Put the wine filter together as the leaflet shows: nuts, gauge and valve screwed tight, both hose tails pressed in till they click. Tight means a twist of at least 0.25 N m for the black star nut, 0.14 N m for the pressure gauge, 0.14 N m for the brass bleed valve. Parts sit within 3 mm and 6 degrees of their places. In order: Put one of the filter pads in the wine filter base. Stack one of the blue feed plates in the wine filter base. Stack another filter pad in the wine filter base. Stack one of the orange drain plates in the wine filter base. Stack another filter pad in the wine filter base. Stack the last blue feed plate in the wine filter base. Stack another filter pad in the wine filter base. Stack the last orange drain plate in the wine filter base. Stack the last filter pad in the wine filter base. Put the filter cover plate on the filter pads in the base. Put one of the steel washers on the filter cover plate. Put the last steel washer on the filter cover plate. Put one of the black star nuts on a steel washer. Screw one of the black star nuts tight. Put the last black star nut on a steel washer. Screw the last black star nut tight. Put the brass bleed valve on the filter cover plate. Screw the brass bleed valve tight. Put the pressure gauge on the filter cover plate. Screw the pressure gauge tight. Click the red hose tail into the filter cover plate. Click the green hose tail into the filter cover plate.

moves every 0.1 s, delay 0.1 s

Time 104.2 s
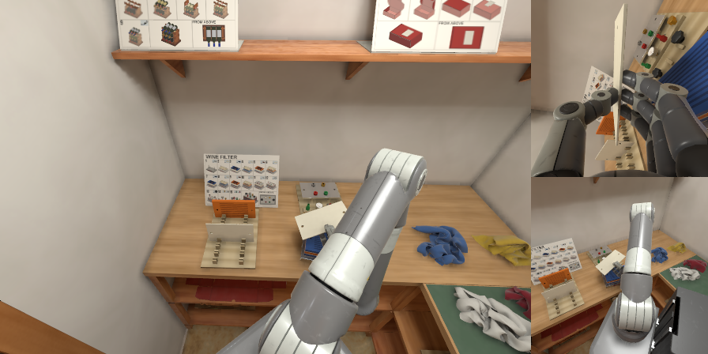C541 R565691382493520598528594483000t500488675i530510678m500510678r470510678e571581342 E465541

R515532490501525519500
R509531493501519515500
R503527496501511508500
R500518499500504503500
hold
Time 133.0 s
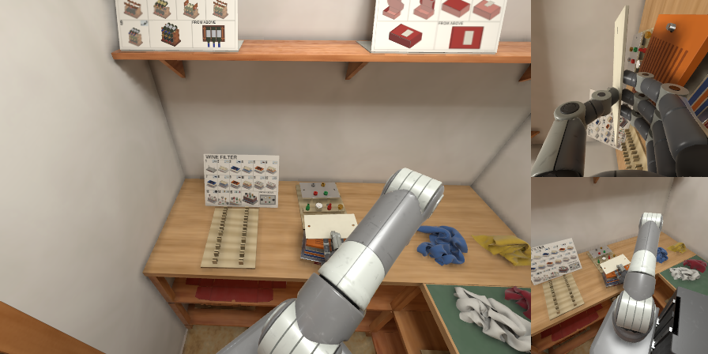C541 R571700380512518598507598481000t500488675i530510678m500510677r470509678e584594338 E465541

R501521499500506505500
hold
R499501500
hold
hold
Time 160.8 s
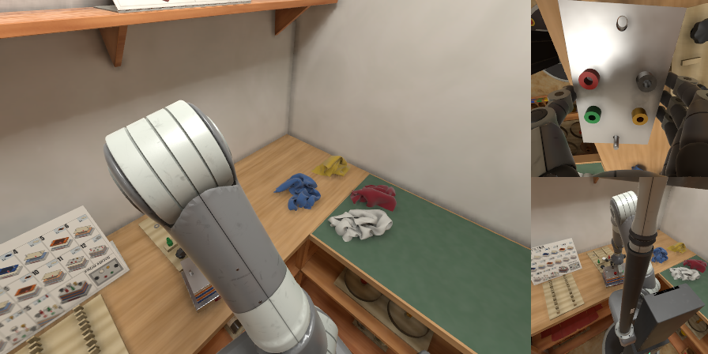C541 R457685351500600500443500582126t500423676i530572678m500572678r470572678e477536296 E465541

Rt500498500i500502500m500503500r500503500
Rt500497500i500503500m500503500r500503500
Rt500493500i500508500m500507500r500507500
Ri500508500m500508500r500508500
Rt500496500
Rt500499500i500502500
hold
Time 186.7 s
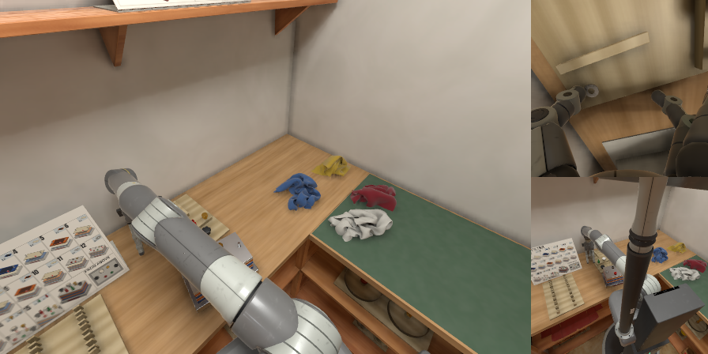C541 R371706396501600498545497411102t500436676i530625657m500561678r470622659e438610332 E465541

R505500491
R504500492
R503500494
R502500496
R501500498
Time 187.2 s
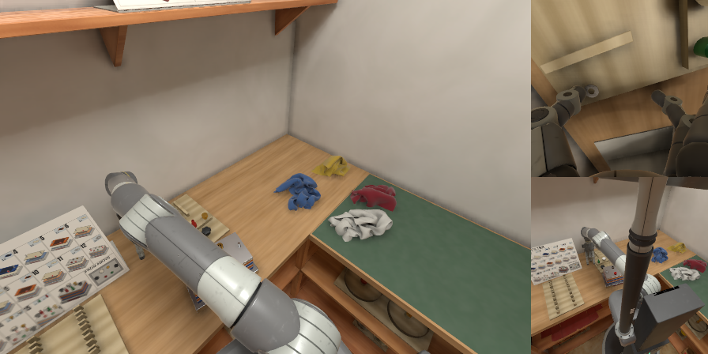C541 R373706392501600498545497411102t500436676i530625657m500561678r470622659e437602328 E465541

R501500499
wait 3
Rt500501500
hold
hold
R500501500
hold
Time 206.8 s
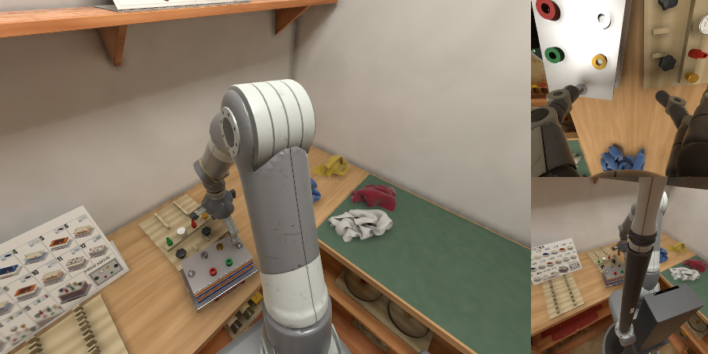C541 R459672376499600500436499577117t500426676i530625657m500566678r470624657e501535314 E465541

R464511528500504501500t500508500m500488500
R464514528501504501500t500508500m500488500
R467519525501504500500t500509500m500488500
R471526522501504500500t500509500m500488500
R479530516502504500500t500510499m500488500
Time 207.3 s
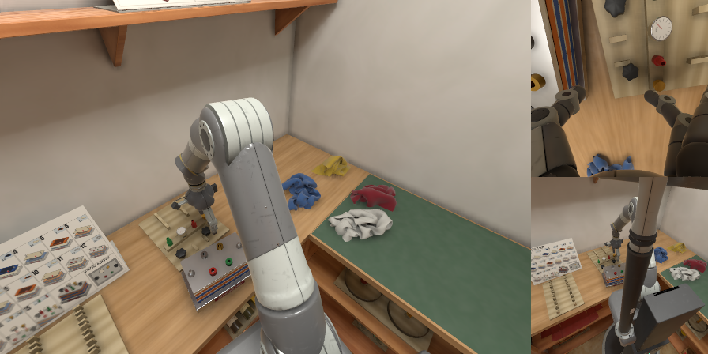C541 R440680391499600500442500582088t500437676i530625657m500548678r470624657e488547330 E465541

R490531508t500510500m500488500
R499522501t500510500m500489500
R501510499t500510500m500495500
Rt500511500m500496500
Rt500512500
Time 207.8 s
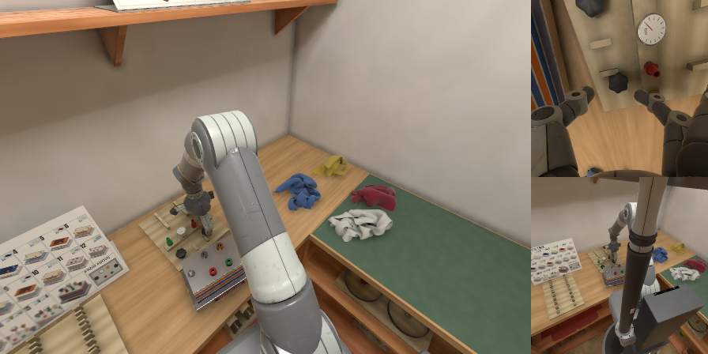C541 R436692394499600501444498583060t500450676i530625657m500533678r470624657e482556336 E465541

Rt500512500
Rt500503500m500499500
Rt500504499i500499501m500491498r500498502
R500501500t500504500i500500499m500499500r500501500
R500510500t500505500m500502500
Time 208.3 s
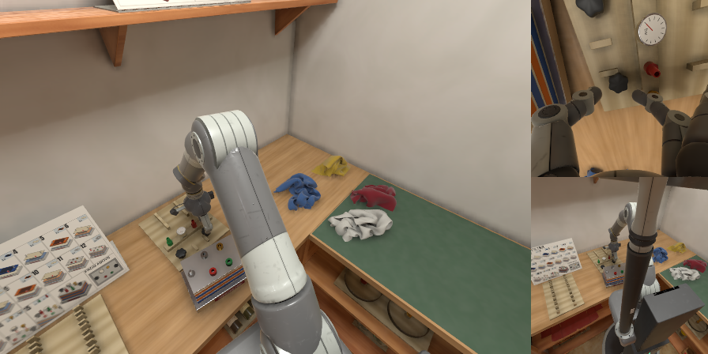C541 R436692394499600502444498583043t500461676i530624657m500528677r470624658e482556336 E465541

R500518499t500501500i500501499m500502501
R500521500t500503500m500502501
R500519500i500503497m500501500
R500513500i500504496
R500508500
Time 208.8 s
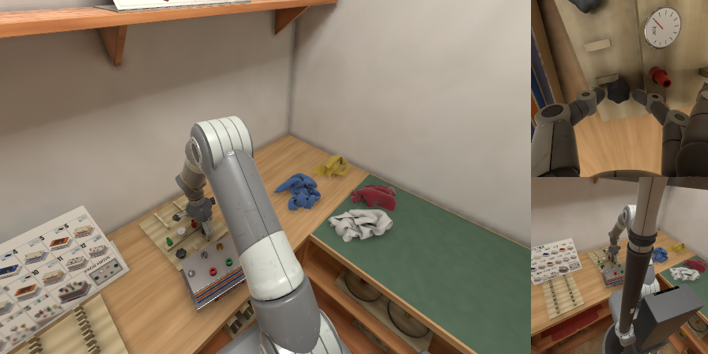C541 R436701394499600501444498583042t500465676i530621660m500531678r470625657e479560340 E465541

R500504500500500501500
R501502499
R501501500
hold
hold
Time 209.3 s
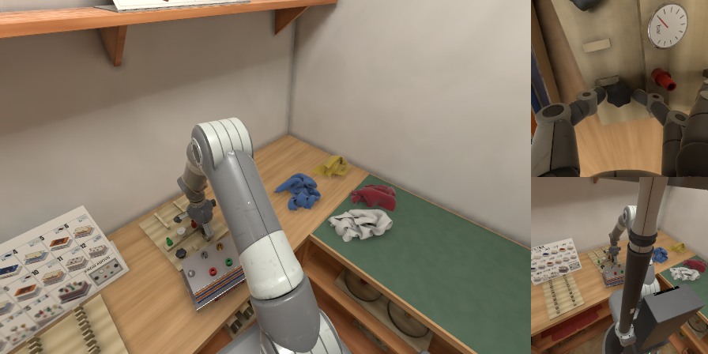C541 R436703394498600501444498583041t500466676i530621660m500531678r470625657e479562341 E465541

hold
Rt500505500i500504497m500492500
Rm500491500
Rt500505500m500496500
Rt500503499i500501499m500496499r500499501
Rt500511496i500496503m500484494r500496504
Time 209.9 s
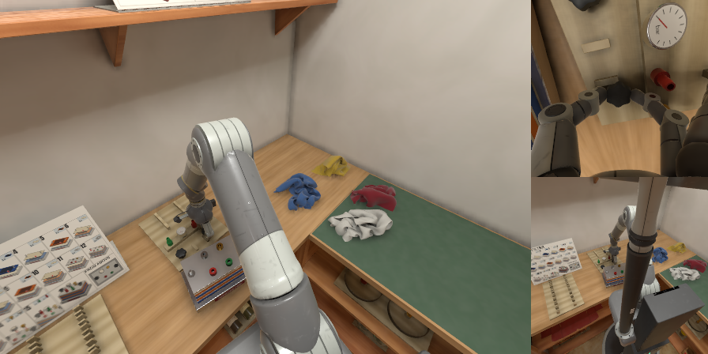C541 R436703394498600502444498583034t500469676i530624657m500527678r470625657e479562341 E465541

Rt500518494i500493506m500473489r500493506
R500499500t500519493i500492506m500470487r500491507
R500496500t500520493i500492506m500470488r500490508
R500493500i500492506r500494505
R500491499i500492505r500497502
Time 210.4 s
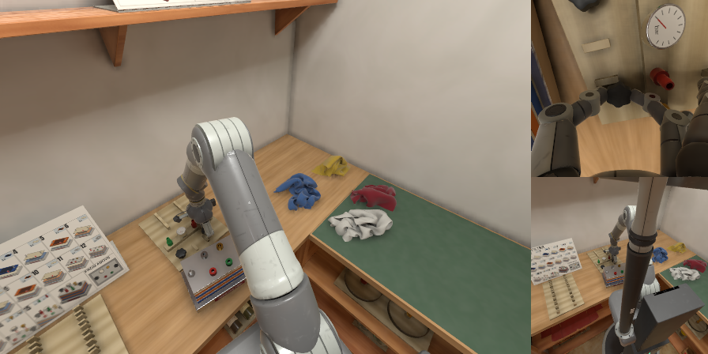C541 R436702394498600502444498583031t500471675i530616664m500525677r470612667e480561340 E465541

R500488499i500492505r500498501
R500485500i500492505r500498501
R500477500500497500500i500492505r500496502
R500466498500493499500i500492505r500495503
R501458493500483499500i500493504r500495503
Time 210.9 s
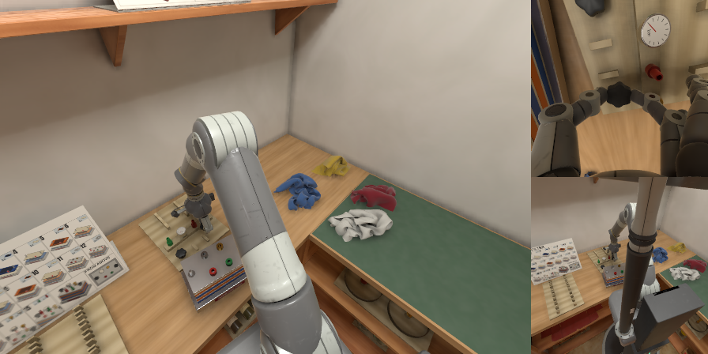C541 R436692394498600502442498581031t500471675i530602673m500525677r470606671e482557337 E465541

R501454486500471499500r500495503
R502454479499463499500
R502455472499461499500
R502459467499460499500
R502463463499460499500
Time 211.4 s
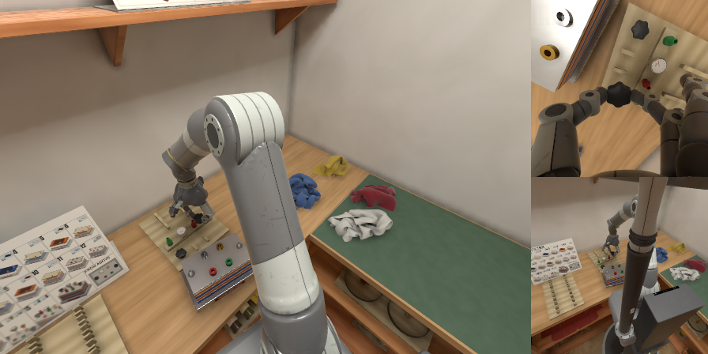C541 R436667383498600501405498532031t500471675i530597676m500525677r470601674e492543325 E465541

R502468460499461499500
R502472458499461499500
R502476457499460499500
R502481457499460499500
R502488459498461499500
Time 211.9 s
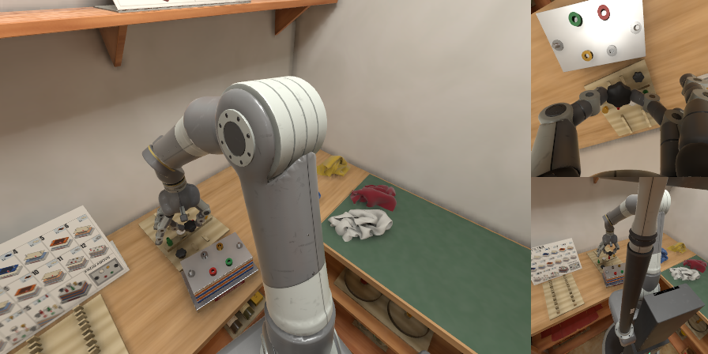C541 R437651361499600501410499457031t500471675i530597676m500525677r470601674e502532306 E465541

R501493462498461499500
R501499466499460499500
R501505469499461500500
R501512475498461500500
R501518482499461500500
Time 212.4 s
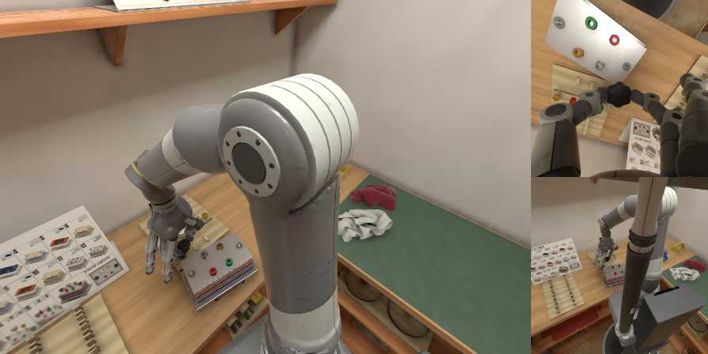C541 R438650341500600499465499406031t500471675i530597676m500525677r470601674e506528293 E465541

R500523488499467500500
R500526493499476500500
R500521497499486500500
R500510499
hold
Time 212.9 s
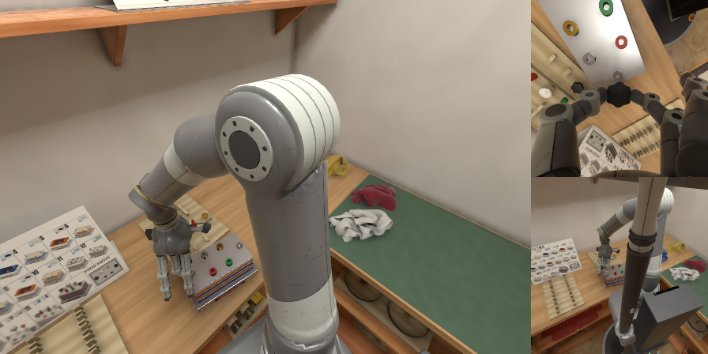C541 R439662336501600497511497401031t500471675i530597676m500525677r470601674e504529299 E465541

hold
hold
R501510501501500501500
R502519501
R501519500
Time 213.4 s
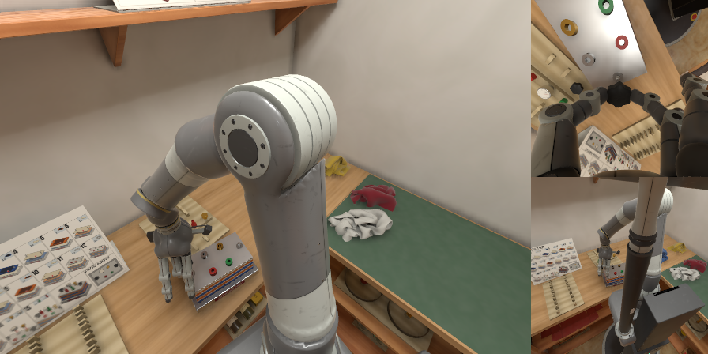C541 R439665337500600498511498401031t500471675i530597676m500525677r470601674e503530301 E465541

R500515500
R500510500
R500506500
R500504500
R500503500
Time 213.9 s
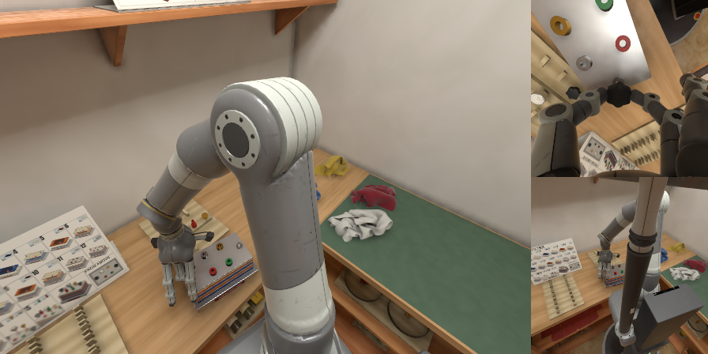C541 R439671337500600498511498401031t500471675i530597676m500525677r470601674e501532306 E465541

R500503500
R500503500
R500504500
R500505500
R501505500
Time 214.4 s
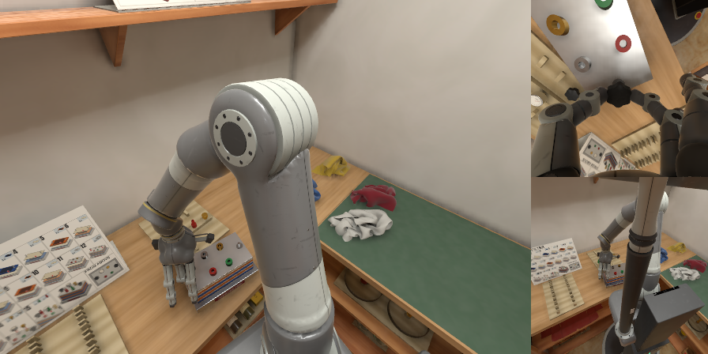C541 R439673337500600498511498401031t500471675i530597676m500525677r470601674e500533308 E465541

R501505500
hold
hold
hold
R500500500500523500500
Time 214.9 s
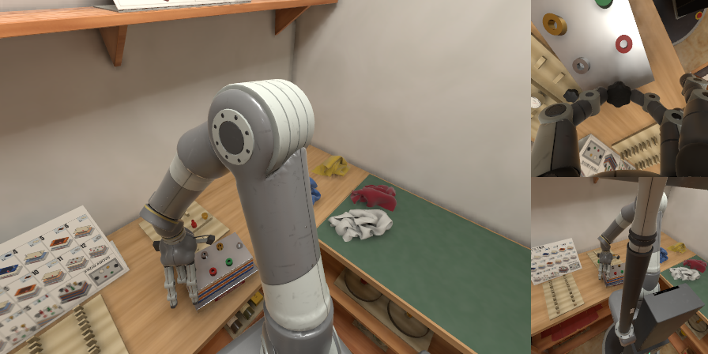C541 R439675337500600498511498401031t500471675i530597676m500525677r470601674e500533309 E465541

R500500499500546500500
R500500499500552500500
R500500500500553500500
R500500500500552500500
R500500500500551500500
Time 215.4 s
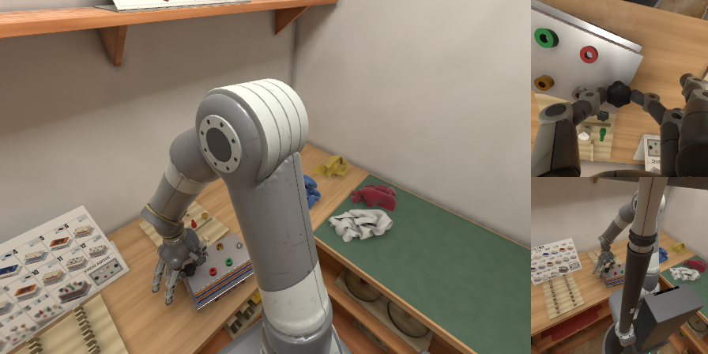C541 R438675337499600499432498427031t500471675i530597676m500525677r470601674e497532305 E465541

R501500500500550500500
R501500500500550500500
R501500500500550500500
R501500500500550500500
R501500500500550500500
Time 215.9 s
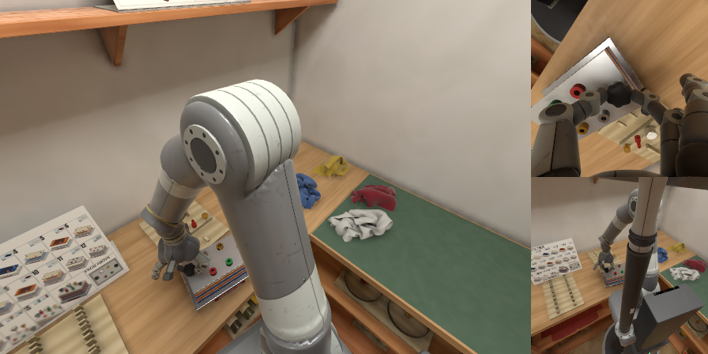C541 R438675337498600500400498506031t500471675i530597676m500525677r470601674e494532301 E465541

R501500500500550500500
R501500500500550500500
R501500500500550500500
R501500500499550500500
R501500500499550500500
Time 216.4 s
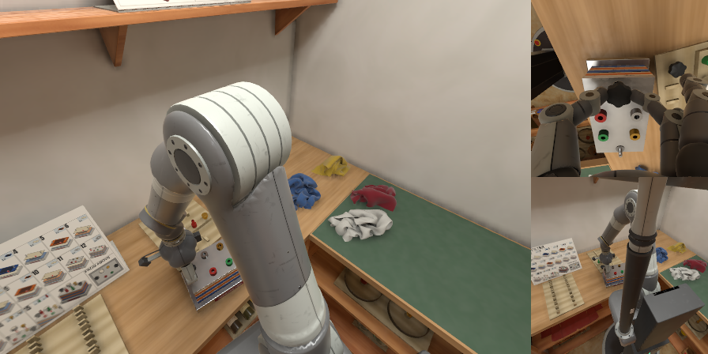C541 R438675337499600502457498590031t500471675i530597676m500525677r470601674e492531297 E465541

R501500500500550500500
R501500500500550500500
R501500500500550500500
R501500500500550500500
R501500499500550500500
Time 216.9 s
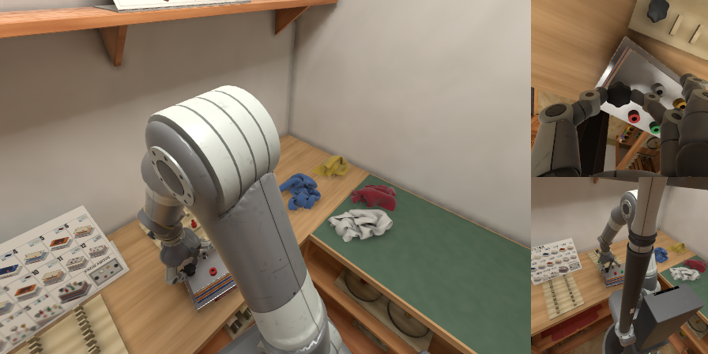C541 R439675337500600502542498591031t500471675i530597676m500525677r470601674e489532295 E465541

R501500499500550500500
R501500500499552500500
R501500499499552500500
R501500499500552500500
R501500499500553500500
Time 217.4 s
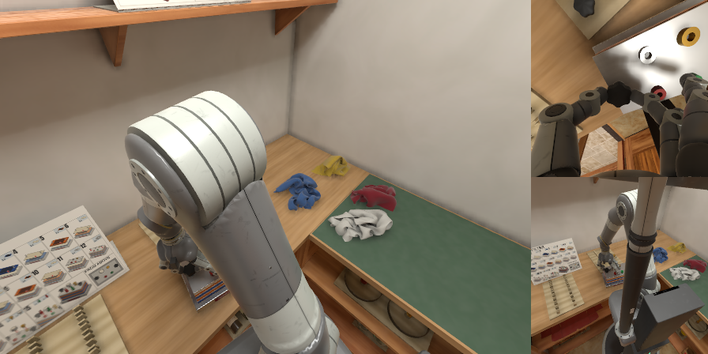C541 R439675337502600500600498504031t500471675i530597676m500525677r470601674e485532292 E465541

R501500499500553500500
R501500499500550500500
R501500499500532500500
R501500499500511500500
hold
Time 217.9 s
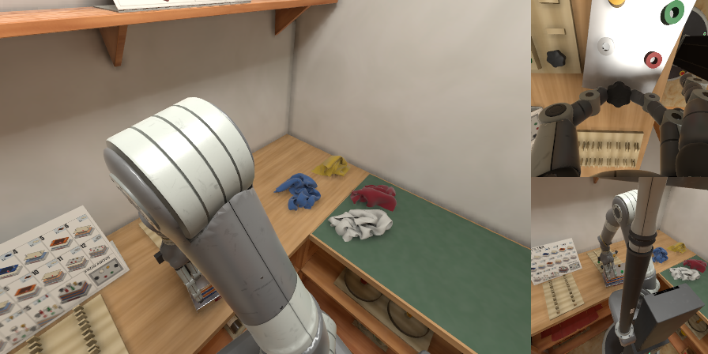C541 R439676337501600499572498431031t500471675i530597676m500525677r470601674e483533289 E465541

hold
Rt500511497m500483495
Rt500501500m500498500
Rt500499500m500501500
Rt500498500m500503500
Rt500497500m500504500
R500500500
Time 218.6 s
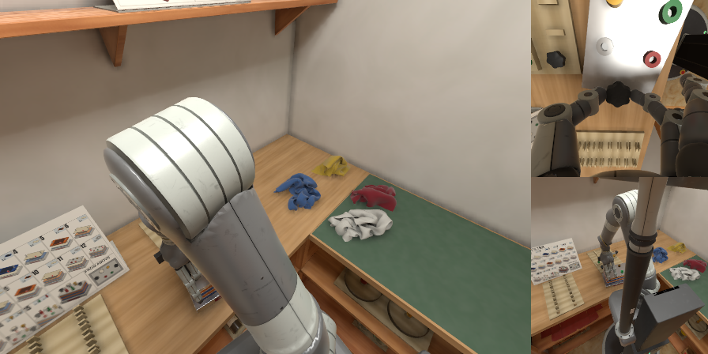C541 R439675337501600499572498431035t500468676i530597676m500527678r470601674e483532289 E465541

hold
hold
Ri500512493m500502500r500511493
Ri500520488r500517489
R500500500500489499500i500520487m500502500r500518487
R500499500499468498500i500513490r500511491
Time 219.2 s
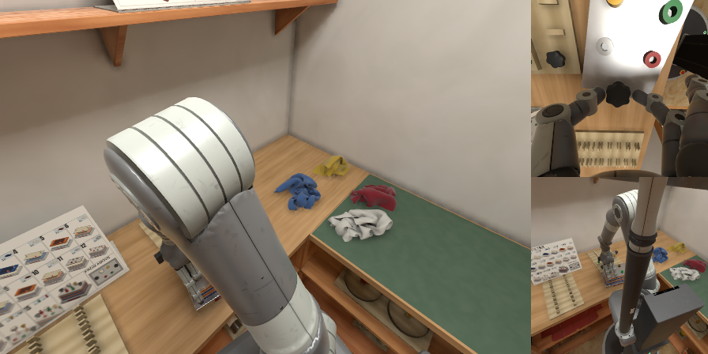C541 R439675337501600499572498431041t500466676i530607670m500531678r470610669e482533289 E465541

R499499501498452497500i500506495m500501500r500505496
R499500501499445498500i500509492r500507494
R500500500500444499500
R501500500500446500500i500505496
R501500500500447500500i500505496r500505496
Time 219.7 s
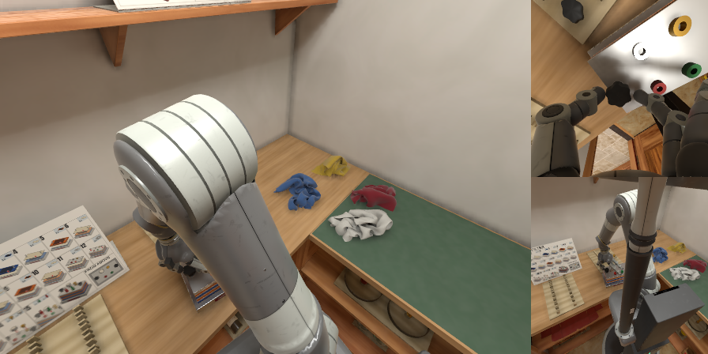C541 R439675337505600500600495500043t500466676i530620661m500532678r470620661e484533291 E465541

R500500500500447500500i500503497
R500499500500447500500r500503497
R500500500500449500500i500502498
R500500500499451500500
R500500500500453500500
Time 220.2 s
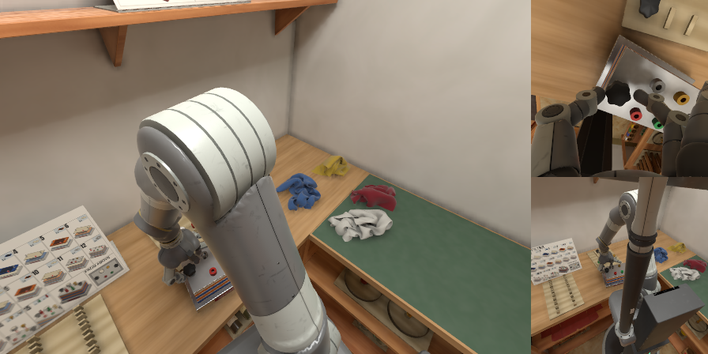C541 R439675337502600505542494591043t500466676i530622659m500532678r470624657e488531293 E465541

R500499500500454500500
R500499500500454500500
R500500500500455500500
R501501500499455500500
R501500500499455500500
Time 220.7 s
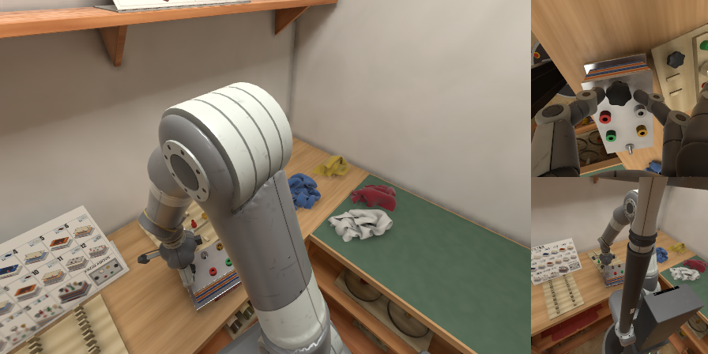C541 R438675337498600505454494589043t500466676i530623659m500532678r470625657e492531295 E465541

R500500500500456500500
R500500500500456500500
R500500500500455500500
R500500501500455500500
R500500500500455500500
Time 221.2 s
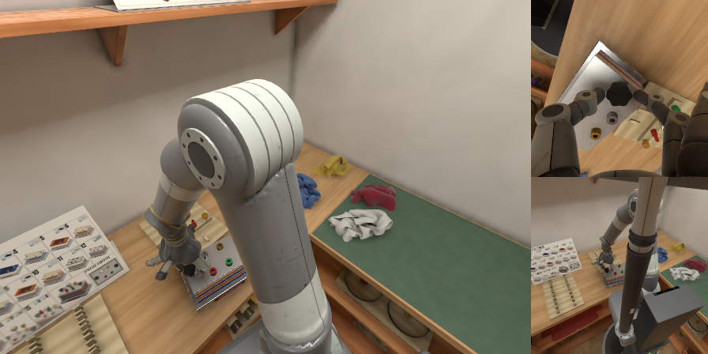C541 R439675337495600501403495522043t500466676i530623659m500532678r470625657e495531299 E465541

R500500500500454500500
R500500500500453500500
R500500500500453500500e506503514
R500500500500452500500
R500500501500451500500
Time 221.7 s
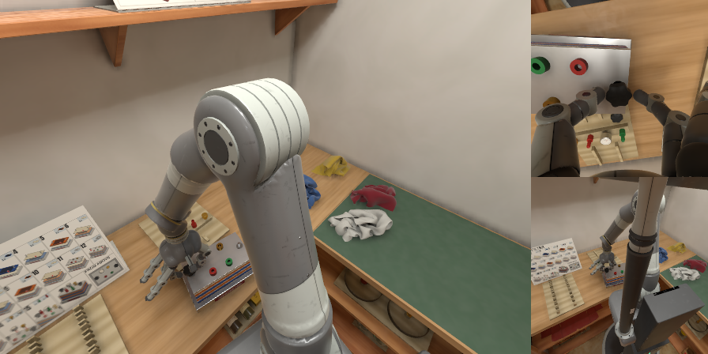C541 R439675337496600497423495437043t500466676i530623659m500532678r470625657e497532305 E465541

R500500500500453500500
R500500500500471500500
hold
hold
R500500500500500500500
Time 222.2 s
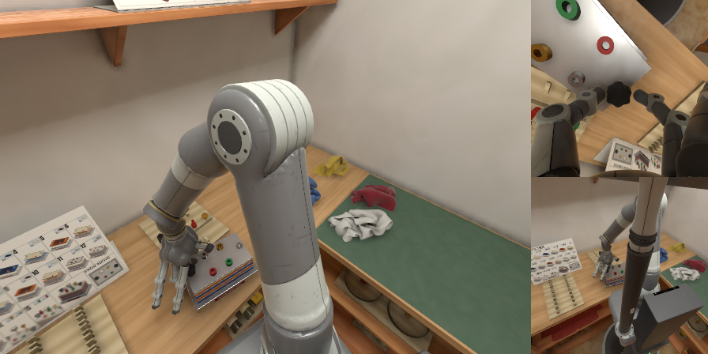C541 R439675337498600495477495403043t500466676i530623659m500532678r470625657e499533309 E465541

hold
hold
Rt500504500i500502498m500496500
Rt500505500m500495500
Rt500505500
Rt500499500m500495500
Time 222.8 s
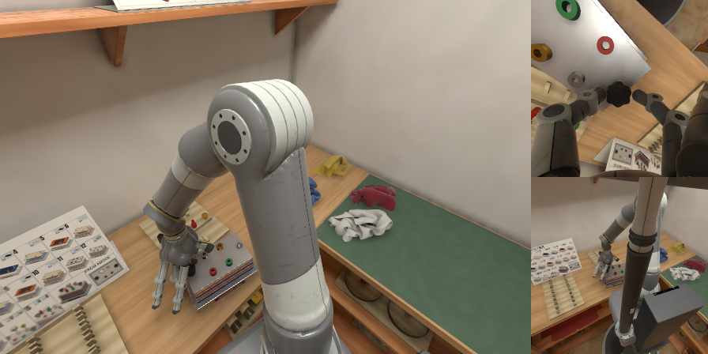C541 R439675337498600495477495403040t500467676i530622659m500530678r470625657e499533309 E465541

Rt500504499i500502498m500494499r500499501
Rt500512496i500499500m500483494r500494505
Rt500520493i500496504m500473489r500493506
Rt500522493i500493505m500471488r500492506
R500499500500504500500t500519494i500493505m500474490r500492506
R500499500500522500500t500513497i500492506m500483495r500492506
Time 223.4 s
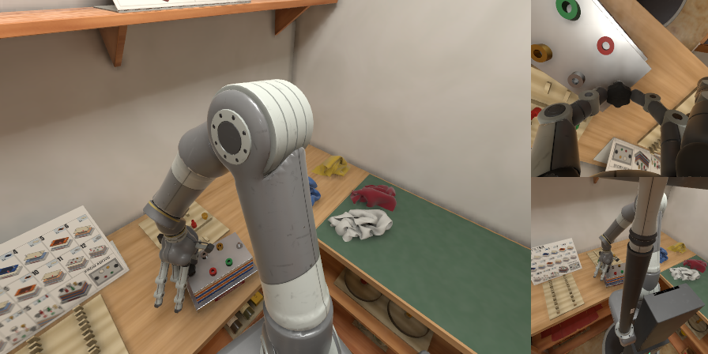C541 R439676337499600495477495403033t500470675i530616664m500526677r470618662e499534309 E465541

R500499500500542500500t500510498i500492505m500486496r500492505
R500499500500549500500t500511497i500493505m500484495r500492505
R500500500500549500500t500514496i500497502m500481493r500492505
R500500500500549500500t500516495i500497502m500477492r500492505
R500500500500547500500t500517494i500501499m500474490r500492505
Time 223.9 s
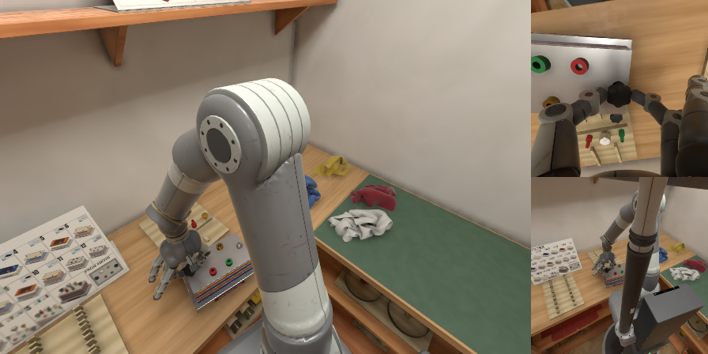C541 R439676337496600498413495451034t500470676i530606671m500527678r470605671e497532305 E465541

R500500501500546500500t500519494m500472489r500493503
R500500501500546500500t500520493m500470488
R500499501500545500500r500497501
R500499501500545500500r500498501
R501500501500545500500
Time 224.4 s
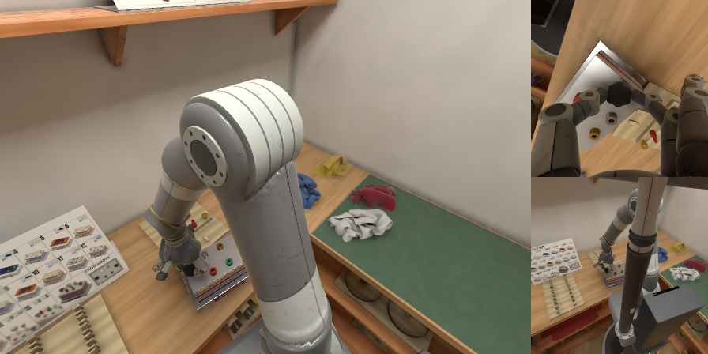C541 R439676337495600502407495537033t500470676i530603674m500527678r470596675e495531300 E465541

R501500501500545500500
R501499501500546500500
R501499501500546500500
R501500501500546500500
R502500501500547500500
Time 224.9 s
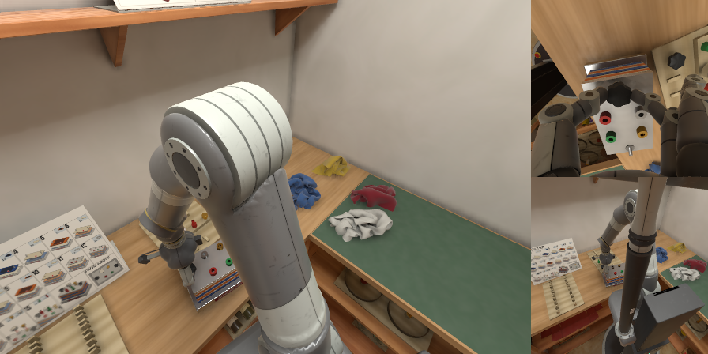C541 R438676337498600505470495595033t500470676i530603674m500526678r470595676e492531296 E465541

R502499501500547500500
R502500501500548499500
R502500500500549499500
R502499500500551500500
R502500500500552500500
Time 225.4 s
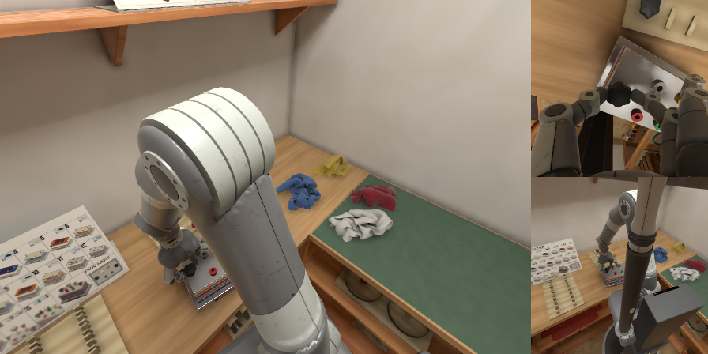C541 R439676337503600504559495581033t500470676i530603674m500526678r470595676e487532294 E465541

R502500500500554499500
R502500499500556499500
R502500499500556500500
R502500499500556500500
R501500499500556500500
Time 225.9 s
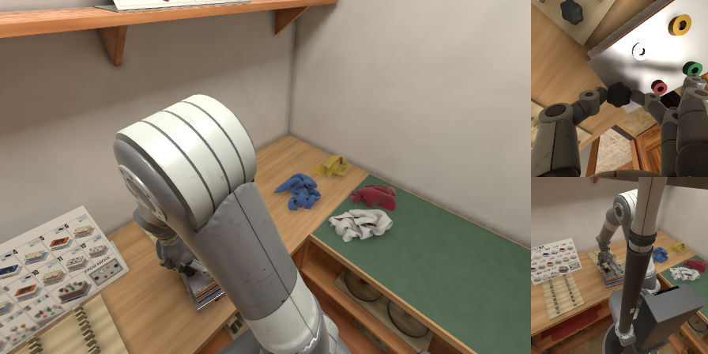C541 R439676337505600500599495487033t500470676i530603674m500526678r470595676e483533291 E465541

R501500499500554500500
R501499499500534500500
R501499499499512500500
hold
R501500499500499500500
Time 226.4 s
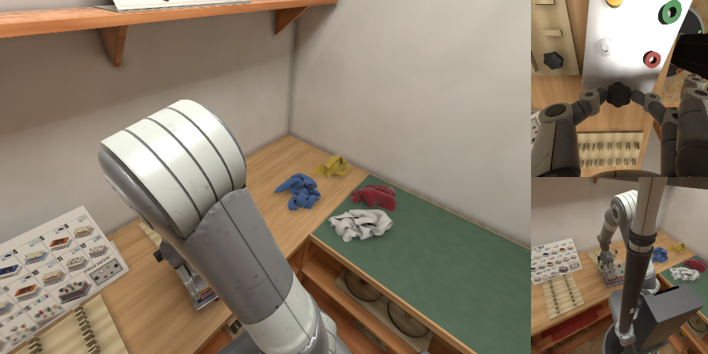C541 R439676337504600496571495430033t500470676i530603674m500526678r470595676e481533290 E465541

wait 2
Rt500516495i500504497m500476491
Rt500506498i500502499m500491497
Rt500499500i500501500m500501500
Rt500498500m500502500
R500500499t500498500m500503500
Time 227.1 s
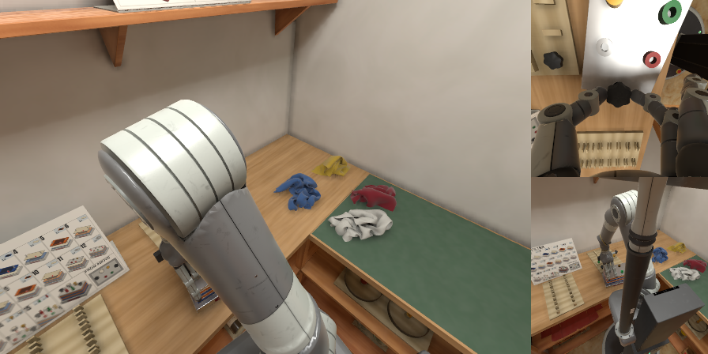C541 R439676337504600496572495431035t500469676i530603674m500527678r470595676e480533290 E465541

Rt500498500i500499500m500503500
Rt500498500i500502499m500503500r500504498
Ri500503498
R500499500500497500500
R500499500500478500500i500507495m500501500r500511494
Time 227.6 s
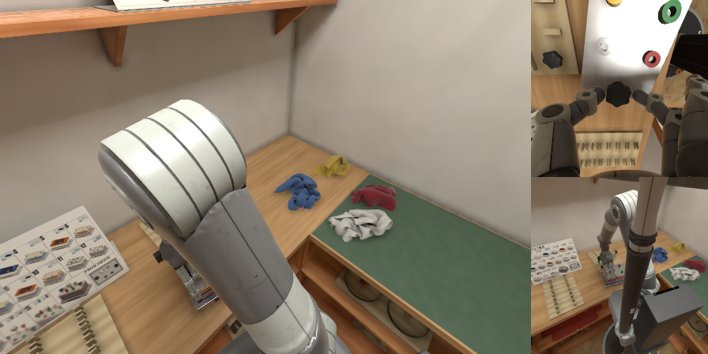C541 R439676337504600496572495431042t500465676i530605672m500531678r470597675e480533290 E465541

R500500501500456500500i500516489r500518489
R500500501500446500500i500515490m500501500r500519488
R500500501500444500500i500516488r500515489
R501500500500444500500i500509492r500510493
R501500500500444500500r500506495
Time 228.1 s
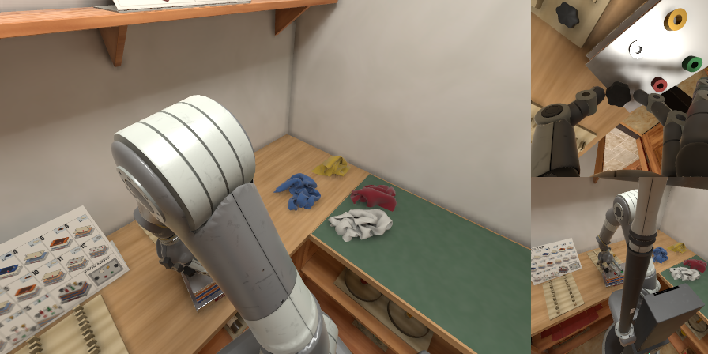C541 R439676337505600500600495502044t500465676i530617663m500532678r470618662e483533292 E465541

R500500500500445500500i500505496
R500500500500447500500i500505496
R500500500500449500500r500501499
R500500500500450500500i500504496
R500499500500452500500i500502498
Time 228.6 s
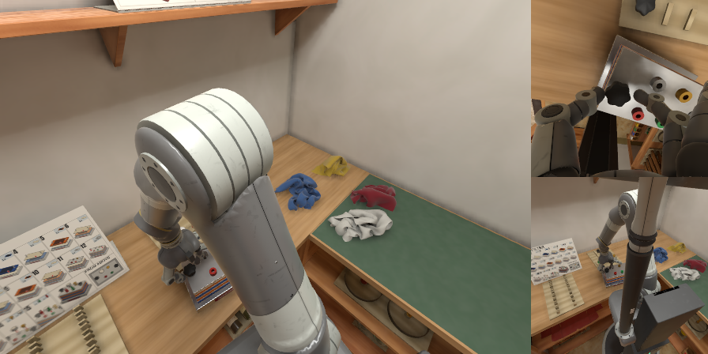C541 R439676337503600505547495588044t500465676i530623659m500532678r470624657e487532293 E465541

R500499500500453500500
R500500500500454500500
R501500500499454500500
R501500500499454500500
R500500500500454500500
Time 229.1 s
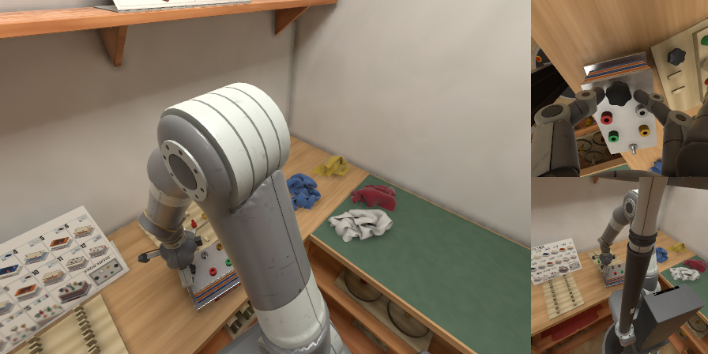C541 R439676337498600505458495591044t500465676i530624657m500532678r470624657e491531296 E465541

R500500500500455500500
R500500500500455500500
R500500501500455500500
R500500501500454500500
R500500500500454500500
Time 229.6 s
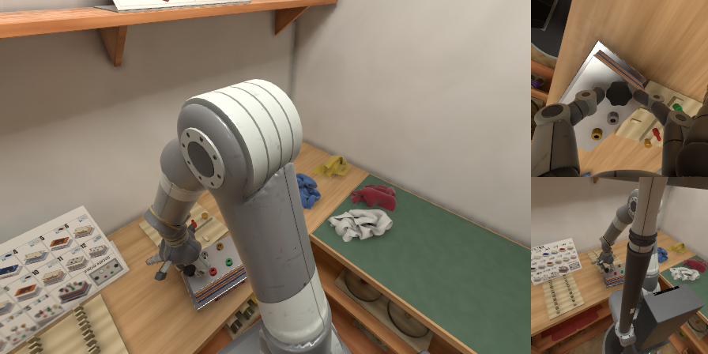C541 R439676337495600502403495524044t500465676i530624657m500532678r470624657e494531299 E465541

R500500500500454500500
R500500500500453500500
R500500500500452500500
R500500500500452499500
R500500500500451499500
